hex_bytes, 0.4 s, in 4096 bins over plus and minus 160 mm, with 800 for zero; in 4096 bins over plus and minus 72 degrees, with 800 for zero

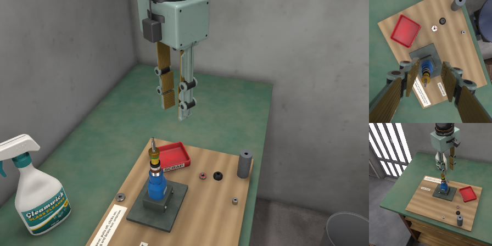R -21 389 565, 1 100 1, 65 0 -76, 48. Camera 727, 0 62 78, 100 0 0

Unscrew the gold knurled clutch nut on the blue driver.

5277EC9418087FFB68BAC
